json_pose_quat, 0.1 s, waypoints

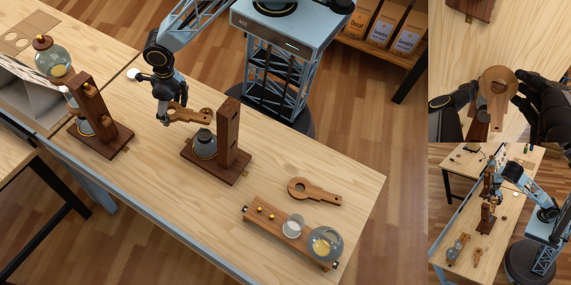R 568 -79 165, 1 0 -100, -93 -36 -1, 78, tips 0 -53 176, 30 39 178, 0 48 178, -30 35 178. Camera 1036 487 1116, -40 -33 -86, -61 80 -2
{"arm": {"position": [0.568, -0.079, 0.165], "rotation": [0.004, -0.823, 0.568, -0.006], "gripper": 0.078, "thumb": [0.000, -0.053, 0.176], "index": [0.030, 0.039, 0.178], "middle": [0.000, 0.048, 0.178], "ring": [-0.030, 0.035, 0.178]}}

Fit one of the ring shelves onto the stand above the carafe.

{"arm": {"position": [0.568, -0.040, 0.169], "rotation": [0.004, -0.742, 0.670, -0.005], "gripper": 0.063, "thumb": [0.000, -0.033, 0.174], "index": [0.030, 0.028, 0.177], "middle": [0.000, 0.036, 0.177], "ring": [-0.030, 0.024, 0.176]}}
